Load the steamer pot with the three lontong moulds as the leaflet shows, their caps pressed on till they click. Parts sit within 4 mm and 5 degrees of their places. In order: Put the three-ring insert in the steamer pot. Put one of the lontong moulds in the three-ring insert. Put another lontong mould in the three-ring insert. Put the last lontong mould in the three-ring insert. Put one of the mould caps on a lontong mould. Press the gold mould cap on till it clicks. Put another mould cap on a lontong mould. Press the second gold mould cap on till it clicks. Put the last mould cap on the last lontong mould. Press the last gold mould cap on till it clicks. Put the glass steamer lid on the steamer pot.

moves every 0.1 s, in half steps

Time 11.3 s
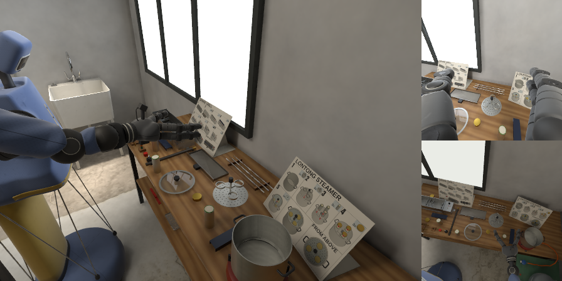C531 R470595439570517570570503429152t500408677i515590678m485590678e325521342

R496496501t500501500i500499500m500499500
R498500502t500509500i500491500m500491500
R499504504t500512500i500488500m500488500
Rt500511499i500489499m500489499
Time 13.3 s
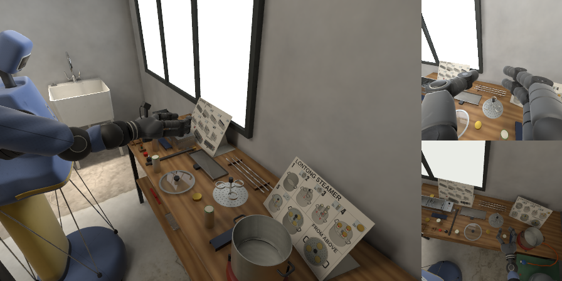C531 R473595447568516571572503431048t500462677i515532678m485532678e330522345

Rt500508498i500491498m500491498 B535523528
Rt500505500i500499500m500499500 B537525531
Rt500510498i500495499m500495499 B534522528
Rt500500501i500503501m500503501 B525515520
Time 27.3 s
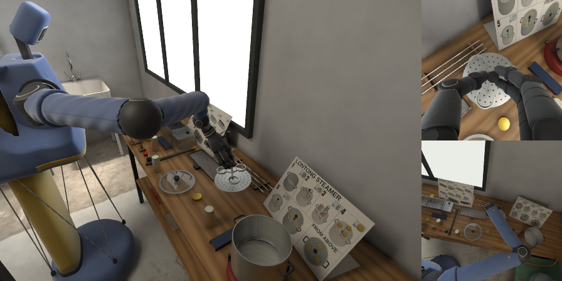C531 R524676489555583487477500403011t500482676i515514677m485518678e448572402

R495452503e499462498
R496460501e499468498
R496462501e499470496
R498456501e499466496
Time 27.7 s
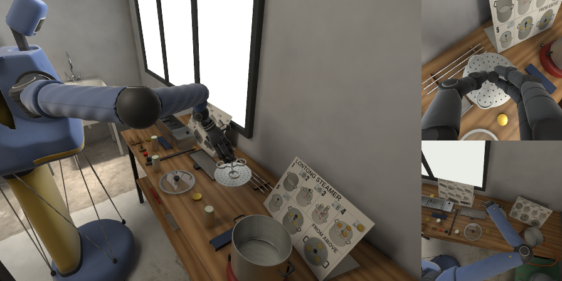C531 R524666489555583487477500403011t500482676i515514677m485518678e448563402

R498452501e499460498
R496460501e499466498
R496462501e499470498
R498464501e499472496
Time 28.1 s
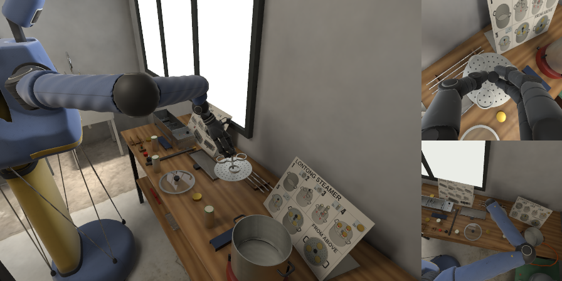C531 R524658489555583487477500403011t500482676i515514677m485518678e448554402

R498456501e499466496
R496452501e499462498
R495456503e499466498
R497462503e499470496
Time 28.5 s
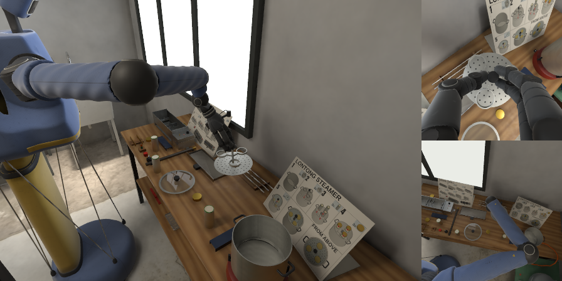C531 R524649489555583487477500403011t500482676i515514677m485518678e448546402

R498458501e499464496
R496454501e499462498
R496456501e499466498
R496462501e499472496
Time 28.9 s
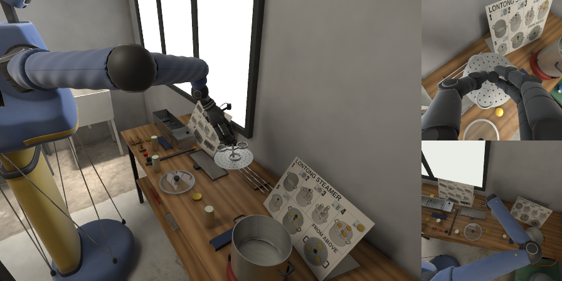C531 R524641489555583487477500403011t500482676i515514677m485518678e448537402

R498462501e501468498
R498464501e501464498
R497470503e499474498
R495480503e499488498
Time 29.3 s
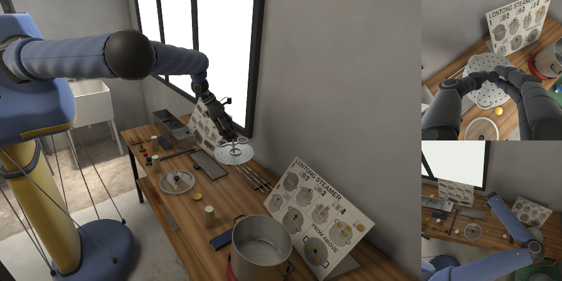C531 R524635489555583487477500403011t500482676i515514677m485518678e448529402

R496490501
hold
hold
hold
hold
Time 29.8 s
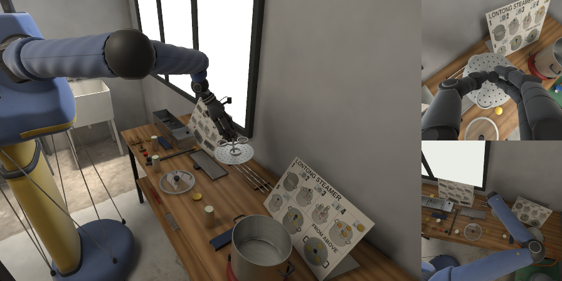C531 R524634489555583487477500403011t500482676i515514677m485518678e448529402

R500498473501502498500
R503504440
R506508410
R510510392500502500500e441524413
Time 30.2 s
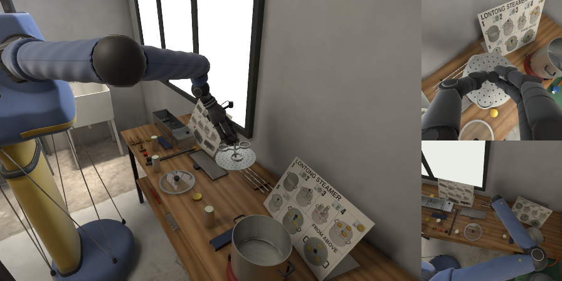C531 R525636477555582486476500403011t500482676i515514677m485518678e442532392

R511512382e436524414
R513512383501502498500e433526417
R512512385501502498500
R510510384501502498500
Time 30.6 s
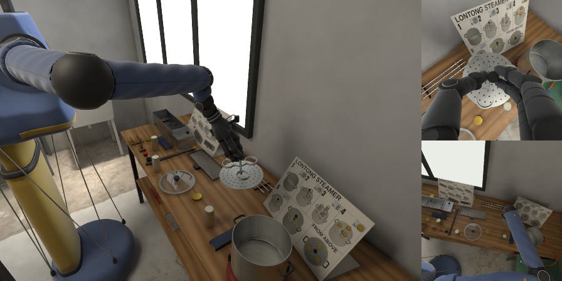C531 R529640451555583486475500403011t500482676i515514677m485518678e428537374

R510512384
R511514382500502500500
R511512382500504500500
R513510383
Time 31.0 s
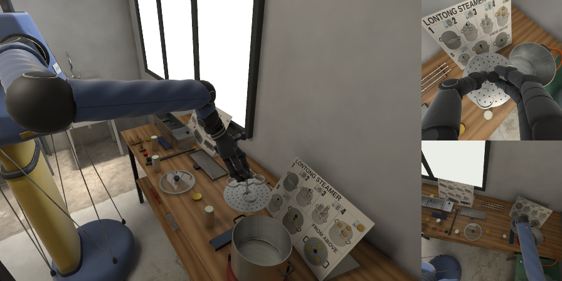C531 R532644424554583485473500404011t500482676i515514677m485518678e413543360

R511510388499502498500
R509510400
R506506425501502498500
R502502451501502498500
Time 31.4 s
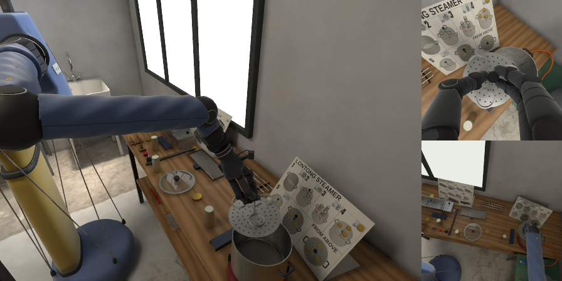C531 R535647403554583484472500404011t500482676i515514677m485518678e403547353

R501496477
hold
hold
hold
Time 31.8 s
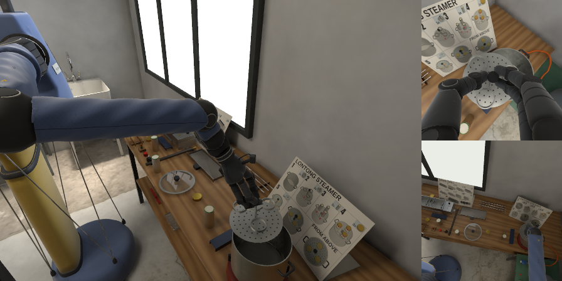C531 R536648398554582484471500404011t500482676i515514677m485518678e402547352

R495496503
hold
hold
R497494503
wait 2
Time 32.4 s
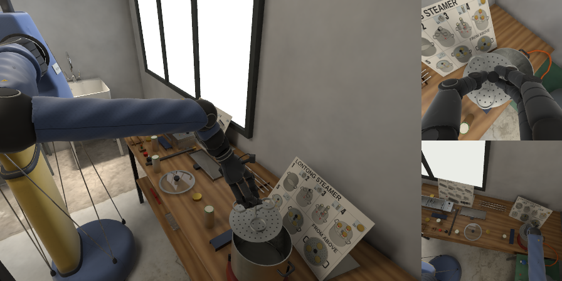C531 R536648399554582484471500404011t500482676i515514677m485518678e402547352

hold
R503482476499500504500
R511472449500498508500t500523489i500483493m500477490
R517482432499498510500
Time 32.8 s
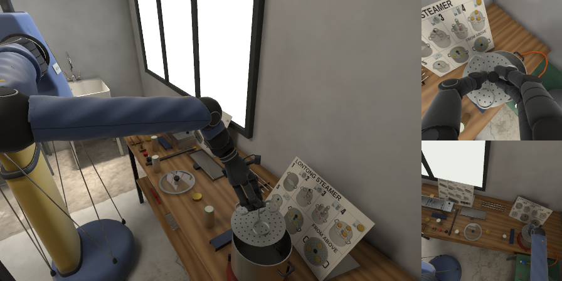C531 R538645391551585484472499404011t500482676i515514677m485518678e401547352

R518496428499498510500
R513506450498498508500
R505514476
R500518494
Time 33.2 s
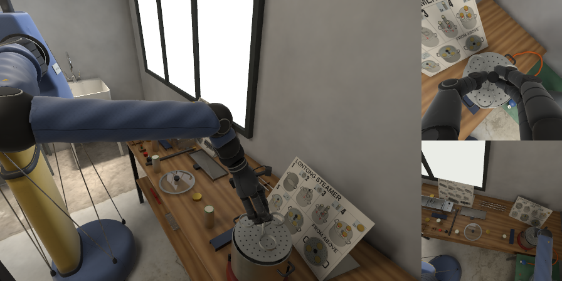C531 R541648381547587484473497404011t500482676i515514678m485518678e403547353

R494520498
R494530500e516498509
R496540501e521498513
R498552501e521500515
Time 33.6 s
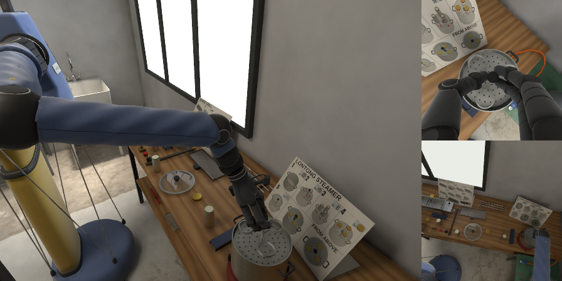C531 R541657381547587483473496404011t500482676i515514678m485518678e404547354

R496562501
R495566503
R495566503
R496560501
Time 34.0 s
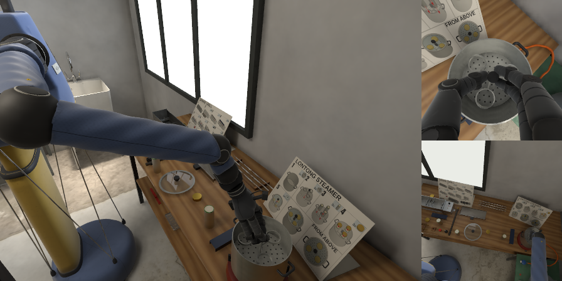C531 R541673381547587483473496404011t500482676i515514678m485518678e409548357

R495552503
R493536502
R496520501
R496506501
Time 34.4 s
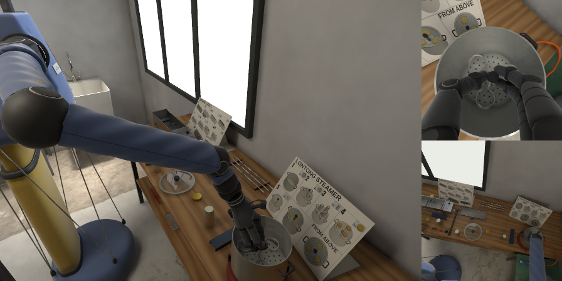C531 R541681381547587483473496404011t500482676i515514678m485518678e412549359

hold
hold
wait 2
R499498502t500518493i500487495m500482493
Rt500506498i500496499m500494498
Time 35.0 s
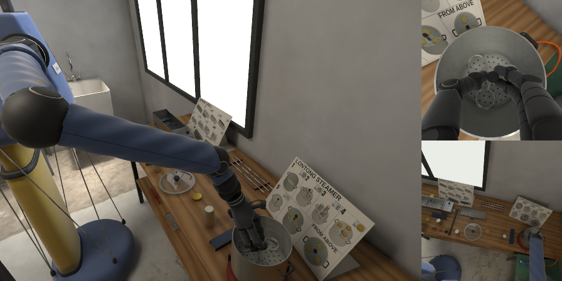C531 R541681381547587483473496404011t500482676i515514678m485518678e412550359

Rt500499500i500501500m500501500
Rt500498500i500502500m500502500
R498498501t500497500i500503500m500503500
R498496501t500496500i500504500m500504500
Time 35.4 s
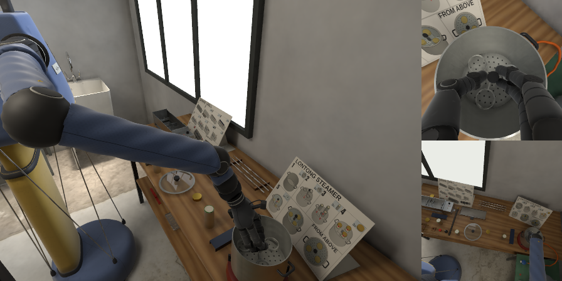C531 R541681381547587483473496404018t500479676i515517678m485521678e412550359

Rt500493500i500509500m500505500
Rt500496500m500505500
Ri500505500m500502500
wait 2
R498494499
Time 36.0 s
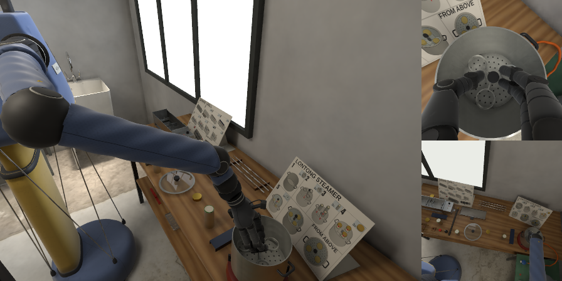C531 R541681381547587483473496404029t500474676i515525678m485526678e412550359

hold
hold
hold
R498468501t500491500i500509500m500508500
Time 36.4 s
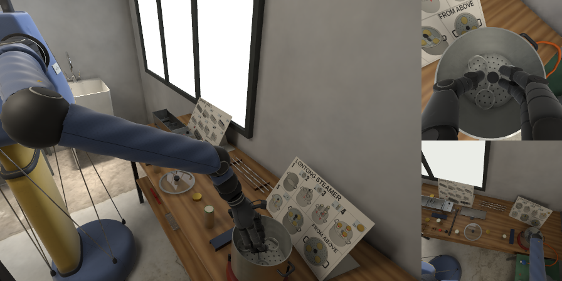C531 R541680381547587483473496404029t500474676i515525678m485526678e412550359

R494440505t500484500i500516500m500515500
R485420514
R472414531500504500500t500491500
R451442558500508500500
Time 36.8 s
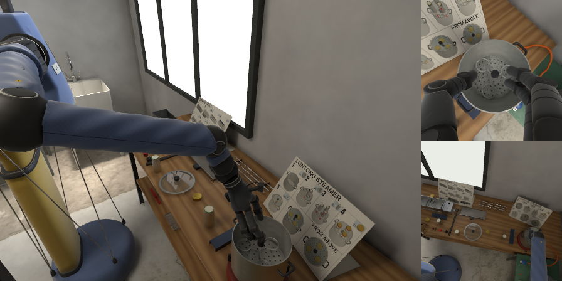C531 R537663386548586483471497404059t500458676i515540678m485540678e405548354

R433480582500512500500
R427500595501512498500
R427506597501512498500
R425510594502512501500
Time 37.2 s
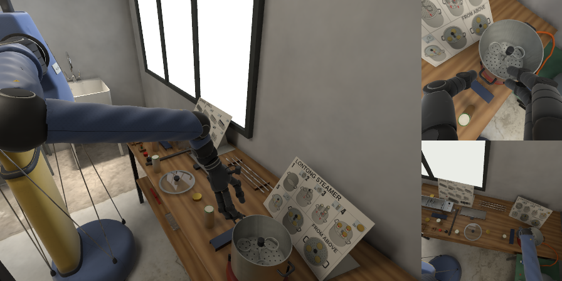C531 R523663403548585480464498407060t500458676i515541678m485540678e405548354

R423516594502512501500e537494524
R424526592500512500500e546494535
R429534589501512498500e554494542
R432550586500514500500e568504552
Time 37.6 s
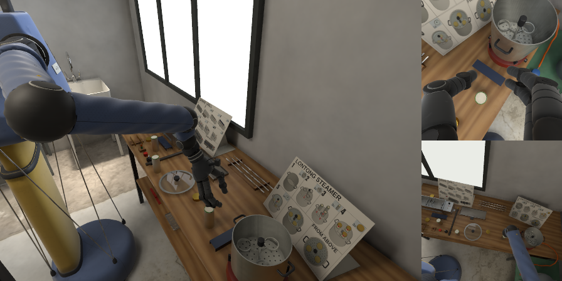C531 R507669423547585476455500410060t500458676i515541678m485540678e414547360

R438558579500512500500e569510561
R447574563502510501500e562514557
R463576545502508501500
R478564523500504500500e529532528
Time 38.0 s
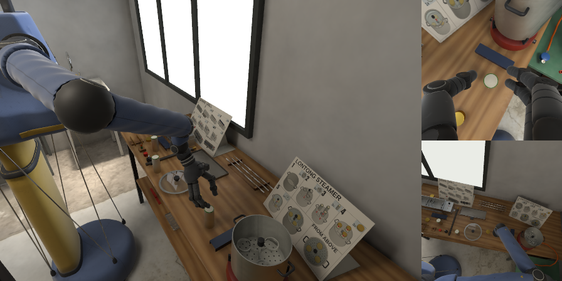C531 R496687438546585473448500415060t500458676i515541678m485540678e428550373

R489546507e508532509
R494520500e498518501
R495502503e497506495
R497496503
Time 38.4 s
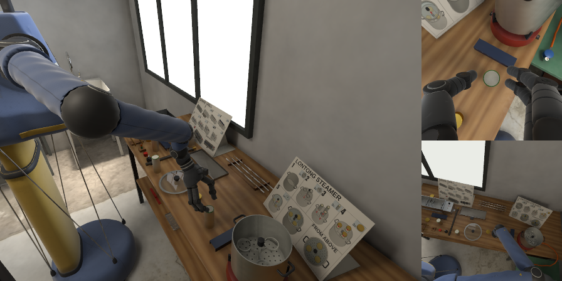C531 R496692438546585472448500415060t500458676i515541678m485540678e430554375

hold
hold
hold
R498498499
hold
